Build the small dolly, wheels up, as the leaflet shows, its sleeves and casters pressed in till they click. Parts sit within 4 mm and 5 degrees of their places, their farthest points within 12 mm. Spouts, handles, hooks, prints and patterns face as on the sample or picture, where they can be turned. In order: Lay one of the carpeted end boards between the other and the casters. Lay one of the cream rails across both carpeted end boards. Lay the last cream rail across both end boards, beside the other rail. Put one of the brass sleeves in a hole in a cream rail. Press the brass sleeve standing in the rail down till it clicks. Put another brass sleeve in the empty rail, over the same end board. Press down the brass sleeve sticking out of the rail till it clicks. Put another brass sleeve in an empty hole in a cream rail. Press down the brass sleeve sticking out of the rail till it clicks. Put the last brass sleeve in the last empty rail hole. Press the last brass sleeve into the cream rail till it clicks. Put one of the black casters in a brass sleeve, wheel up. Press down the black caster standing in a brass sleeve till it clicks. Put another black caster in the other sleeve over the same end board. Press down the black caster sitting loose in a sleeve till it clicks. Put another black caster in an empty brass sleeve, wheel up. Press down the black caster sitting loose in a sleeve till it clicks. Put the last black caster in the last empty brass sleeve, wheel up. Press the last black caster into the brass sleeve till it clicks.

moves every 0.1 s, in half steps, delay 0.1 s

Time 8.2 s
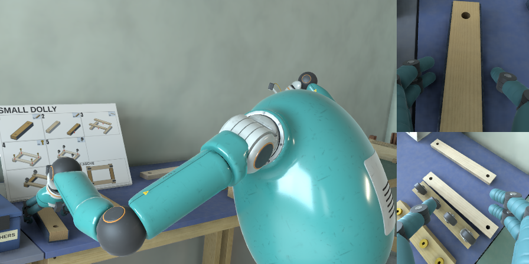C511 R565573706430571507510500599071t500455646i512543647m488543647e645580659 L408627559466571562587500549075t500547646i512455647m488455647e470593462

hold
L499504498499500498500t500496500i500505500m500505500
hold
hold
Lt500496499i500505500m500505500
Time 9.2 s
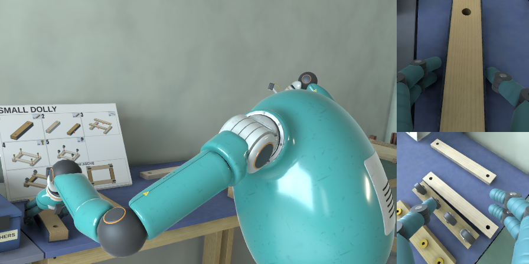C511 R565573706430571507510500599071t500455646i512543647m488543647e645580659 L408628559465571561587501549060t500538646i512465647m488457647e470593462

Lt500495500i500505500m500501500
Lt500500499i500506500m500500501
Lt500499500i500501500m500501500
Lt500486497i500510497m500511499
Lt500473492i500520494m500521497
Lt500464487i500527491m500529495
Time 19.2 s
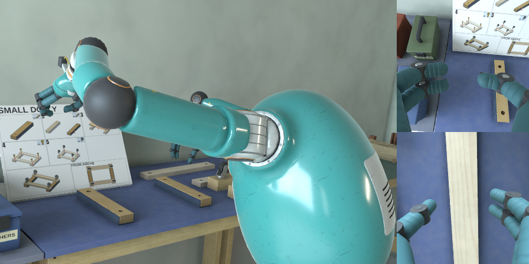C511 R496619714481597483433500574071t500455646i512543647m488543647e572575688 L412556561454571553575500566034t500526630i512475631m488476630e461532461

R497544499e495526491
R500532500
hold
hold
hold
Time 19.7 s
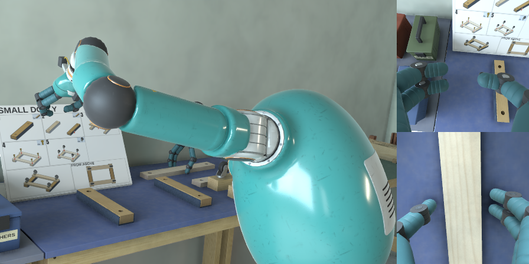C511 R495628713481597484434499575071t500455646i512543647m488543647e571580686 L412556561454571553575500566034t500526630i512475631m488476630e461532461

R500502500
R500504500
R500506500
R500506500
R500500500m500501500
hold
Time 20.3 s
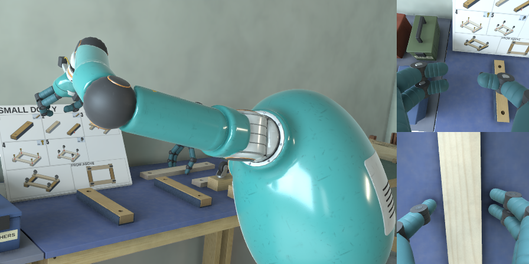C511 R495628713481597485434499575071t500455646i512543647m488543646e571580686 L412556561454571553575500566034t500526630i512475631m488476630e461532461

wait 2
Rm500501500
hold
Rt500501500i500498500m500499500
Rt500504500i500495500m500495500
hold
Rt500504500i500495500m500495500
Rt500505500i500495500m500495500
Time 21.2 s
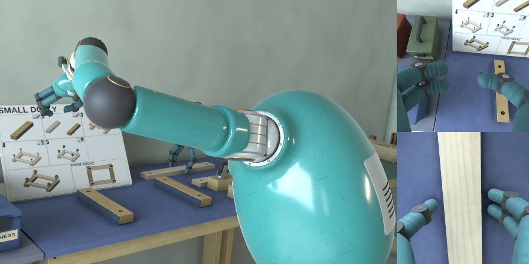C511 R495628713481597484433499575065t500458646i512540647m488541646e571580686 L412556561454571553575500566034t500526630i512475631m488476630e461532461

Ri500495500m500495500
Rt500505500i500495500m500495500
Rt500505500i500495500m500495500
Rt500506500i500495500m500495500
Rt500506500i500495500m500495500
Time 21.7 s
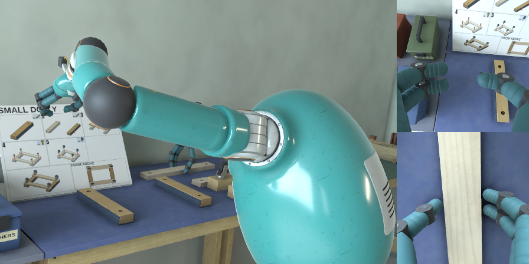C511 R495628713481597484433499575053t500464646i512533647m488535647e571580686 L412556561454571553575500566034t500526630i512475631m488476630e461532461

Rt500506500i500495500m500495500
Rt500501499i500499500m500495500
Rt500503499i500498499m500499500
Rt500517495i500488497m500489498
Rt500530489i500478493m500480494
Rt500536485i500472491m500473491
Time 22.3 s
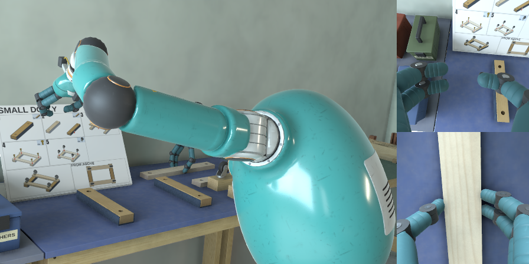C511 R495628713481597484433499575044t500469645i512530647m488531647e571580686 L412556561454571553575500566034t500526630i512475631m488476630e461532461

hold
R499500498
Ri500472491
R499484498t500533486
R500464494
R495446472500494500500
R494440441499488498500
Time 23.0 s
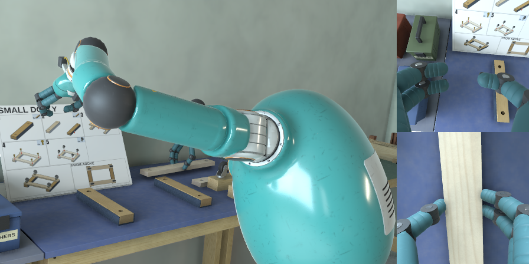C511 R495624712481597484433499574043t500471645i512530646m488530646e571579687 L411556561454571553575500566034t500526630i512475631m488476630e461532461

R490452417500482500500
R489472405500480500500
R486488397498480501500e494520494
R482496397498482501500
R476498398499486498500
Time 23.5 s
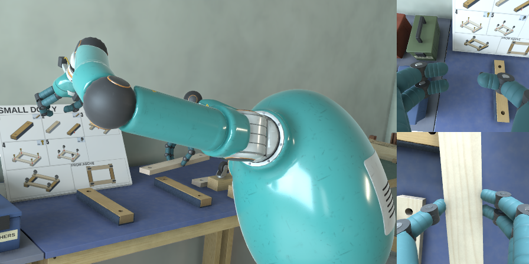C511 R492616687484597481422499562043t500471645i512530646m488530646e572579687 L412557561454571553575500566034t500526630i512475631m488476630e461532461

R467496401500490500500e464504493
R455498405e455500489
R446498410498504501500
R438498417498512501500
R429500422500516500500
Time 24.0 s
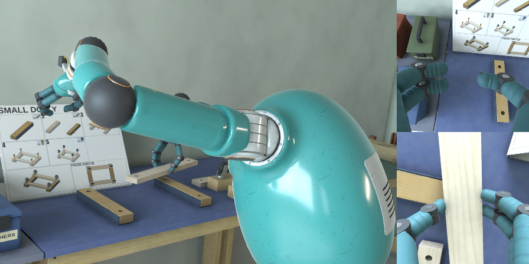C511 R480616661485597480420500560043t500471645i512530646m488530646e561581683 L412556561454571553575500566034t500526630i512475631m488476630e461532461

R425498429500520500500
R424498434500522500500
R431500440500522500500
R437502447500520500500e440508456
R452510461500514500500
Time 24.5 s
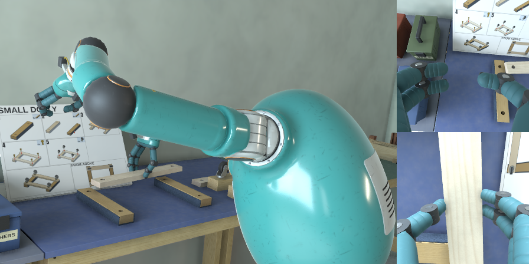C511 R460616643482597484433500574043t500471645i512530646m488530646e540583673 L411556561454571553575500566034t500526630i512475631m488476630e461532461

R469518474501508502500
R486514488501506502500
hold
hold
R500498500
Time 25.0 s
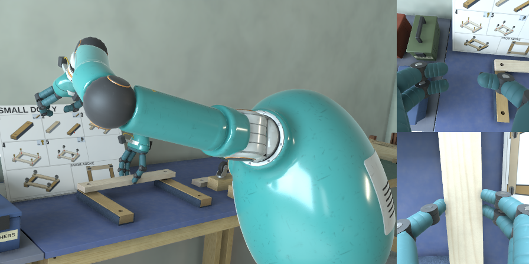C511 R454620638480597485438499578043t500471645i512530646m488530646e533585667 L412556561454571553575500566034t500526630i512475631m488476630e461532461

hold
R502502499499500503500
R503508497
R504510499499500503500
R500508500
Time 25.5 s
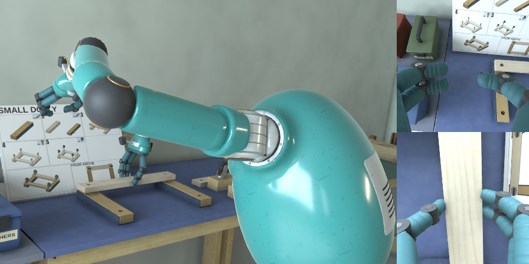C511 R454621637479597485438499578043t500471645i512530646m488530646e534586668 L412556561454571553575500566034t500526630i512475631m488476630e461532461

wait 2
R500502500t500530489i500474492m500475492
Rt500514496i500488497m500488497
Rt500499500i500501500m500501500
Rt500498500i500502500m500502500
Rt500498500i500503500m500503500
Rt500497500i500504500m500504500
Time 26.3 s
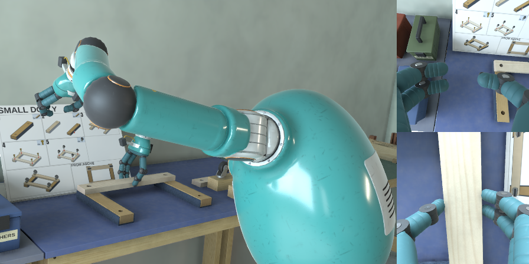C511 R454622638478596484438498578047t500468645i512532646m488532646e534587668 L412556561454571553575500566034t500526630i512475631m488476630e461532461

R500502500t500490500i500509500m500509500
Rt500487500i500510500m500510500
Rt500490500
hold
hold
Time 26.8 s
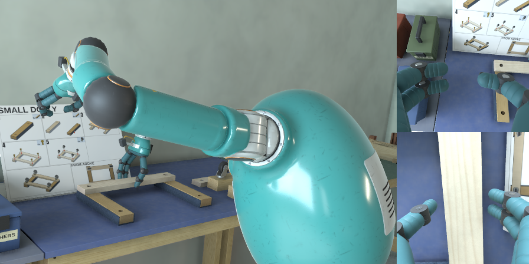C511 R454622638478596484438499578069t500456645i512542647m488542646e535587668 L412556561454571553575500566034t500526630i512475631m488476630e461532461

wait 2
R503484501
R506462505
R524448524
R548444546
R566450563
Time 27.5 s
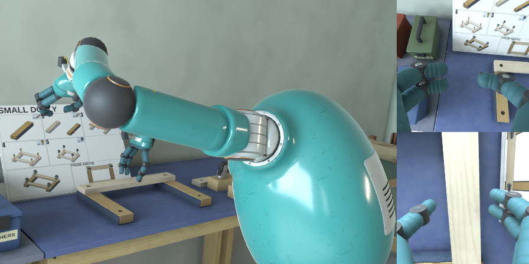C511 R456615640478596484438499578071t500455645i512543646m488543646e536584670 L411556561454571553575500566034t500526630i512475631m488476630e461532461

R574458569e573466557
R575464571e578462553
R572466567
R559472555
R544480540499500498500
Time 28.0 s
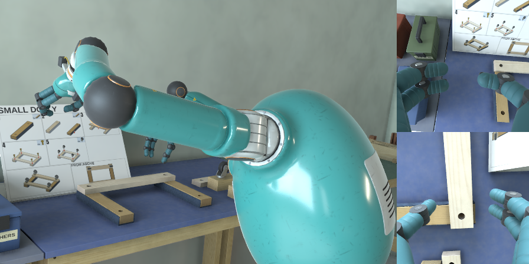C511 R476603657478596484438498578071t500455645i512543646m488543646e555575684 L412556561454571553575500566034t500526630i512475631m488476630e461532461

R524488524
hold
hold
hold
hold
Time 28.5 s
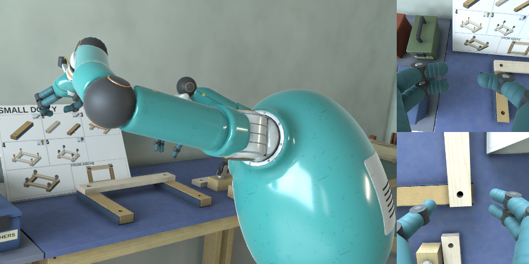C511 R482601663479596484438499578071t500455645i512543646m488543646e561573686 L412556561454571553575500566034t500526630i512475631m488476630e461532461

hold
B500496498
B500491495
B499486491
B499481488
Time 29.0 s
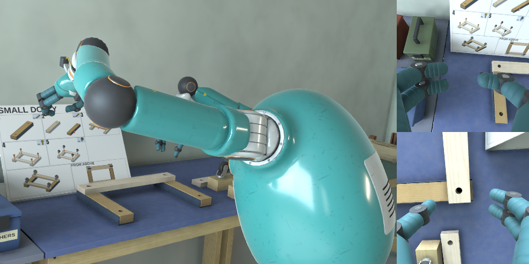C511 R484601666479597485439499579071t500455645i512543646m488543646e563573688 L413557565455571553576500565034t500526630i512475631m488476630e461532464

B499476486
B499472484
B499469481
B498467480
B498466479
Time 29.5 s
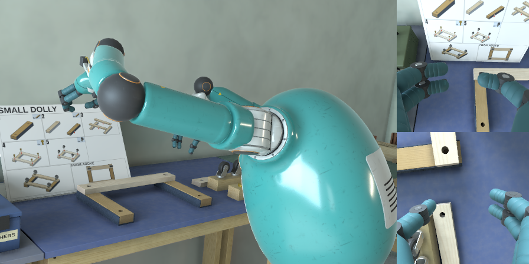C511 R499601684478597486444499583071t500455645i512543646m488543646e578573700 L421557588458571556580500560034t500526630i512475631m488476630e463532482

B498465478
B498464478
B499465479
B499466480
R500500500 B498468481
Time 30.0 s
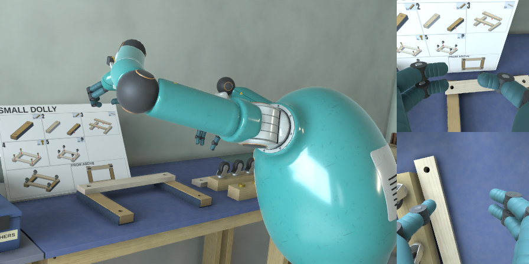C511 R521601706477596488451499587071t500455645i512543646m488543646e600573716 L435556617463571559585500553034t500526630i512475631m488476630e468532507

B498472483
B499476485
B499480488
B500485491
B500490494
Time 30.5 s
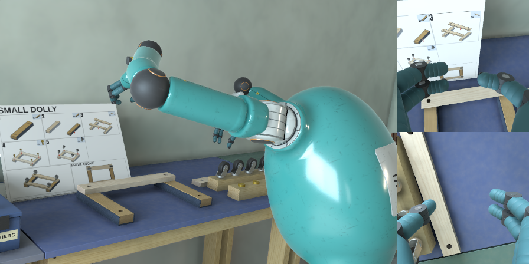C511 R537601721476596489456499590071t500455645i512543646m488543646e618573726 L447556636466571561587500548034t500526630i512475631m488476630e474532527

B500495497
hold
hold
hold
hold
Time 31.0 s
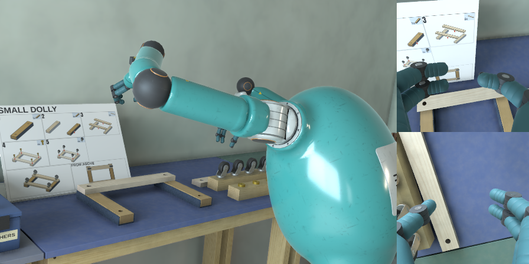C511 R539601723476597489456499590071t500455645i512543646m488543646e621573728 L448556638467571562588500548034t500526630i512475631m488476630e475532530

R523500505500496500500
R549500510500492500500
R578500513500486500500
R596500518500482500500
R605506519502480499500
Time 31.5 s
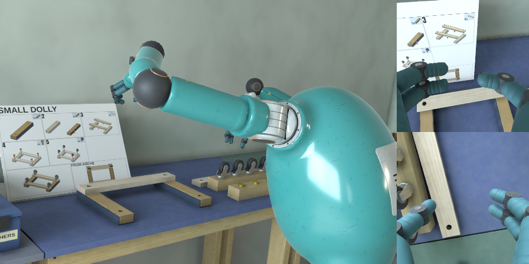C511 R552601725477597488449499586071t500455645i512543646m488543646e632571728 L448556639467571562588500548034t500526630i512475631m488476630e475532530

R603516520501480497500
R590538518499484498500
R573558512499486498500
R544560507
R518548505
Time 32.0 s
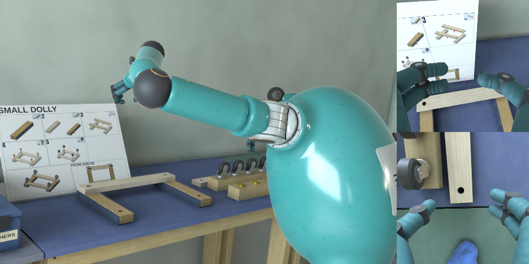C511 R576610729481597485436500577071t500455645i512543646m488543646e657566723 L448556639467571562588500548034t500526630i512475631m488476630e475532530

R503528501500500500500
R500510500
hold
hold
R496518495
R491536492
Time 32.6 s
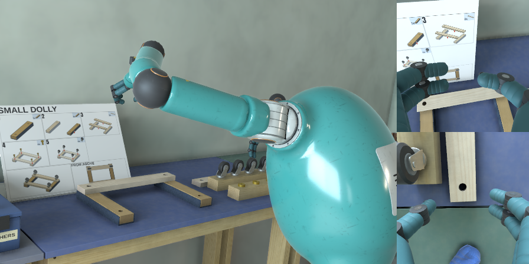C511 R577615729481597485436500577071t500455645i512543646m488543646e660568721 L448556639467571562588500548034t500526630i512475631m488476630e475532530

R494544495
R497546499e498532492
R500544500
R500536500
R500520500
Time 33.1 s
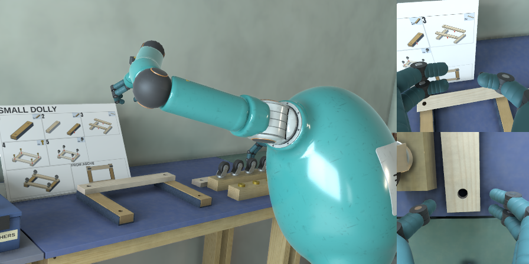C511 R576626728481597484436500577071t500455645i512543646m488543646e659575720 L448556639466571562588500548034t500526630i512475631m488476630e475532530

hold
hold
Rt500505500i500496500m500495500
Ri500495500
Rt500505500i500495500m500495500
Rt500505500i500495500m500495500
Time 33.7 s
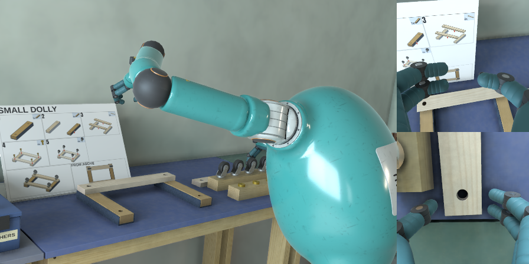C511 R576629728481597485436500577065t500458645i512541646m488540646e659576719 L448556639467571562588500548034t500526630i512475631m488476630e475532530

Rt500505500i500495500m500495500
Rt500505500i500495500m500495500
Rt500505500i500495500m500495500
Rt500505500i500495500m500495500
Rt500505500i500495500m500495500
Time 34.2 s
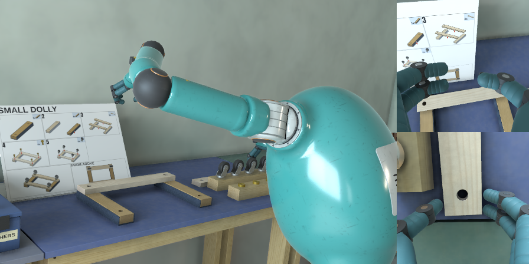C511 R576629728481597485436500577052t500465645i512534647m488534646e659576719 L448556639467571562588500548034t500526630i512475631m488476630e475532530

Rt500505500i500495500m500495500
Rt500501500i500499500m500500501
Rt500513497i500490498m500491498
Rt500525492i500481495m500481495
Rt500534486i500473491m500473491
hold
Rt500533486i500472491m500473491
R499500503
R489498512
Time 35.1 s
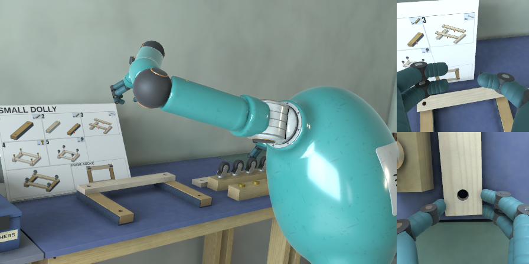C511 R576629728481597485436499577043t500471645i512530646m488530646e659576719 L448556639467571562588500548034t500526630i512475631m488476630e475532530

R479496526
R474498531
R476500529
R485500517
hold
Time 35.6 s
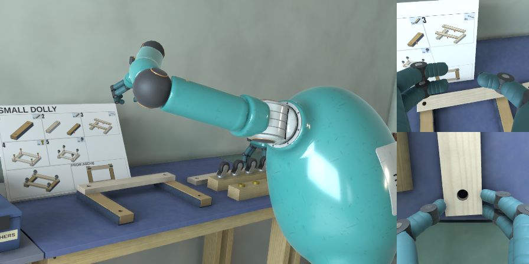C511 R570629735481597484436500576043t500470645i512530646m488530646e653578721 L448556639466571561588500548034t500526630i512475631m488476630e475532530

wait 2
Rt500518495i500485497m500486497
Rt500500499i500499500m500499500
Rt500498500i500501500m500501500
Rt500498500i500503500m500503500
Rt500498500i500504500m500504500
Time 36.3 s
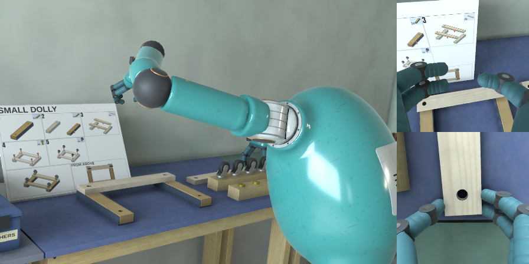C511 R570629735481597485436499577046t500468645i512531647m488531646e652578722 L448556639467571562588500548034t500526630i512475631m488476630e475532530

Rt500493500i500508500m500508500
Rt500488500i500511500m500510500
hold
hold
hold
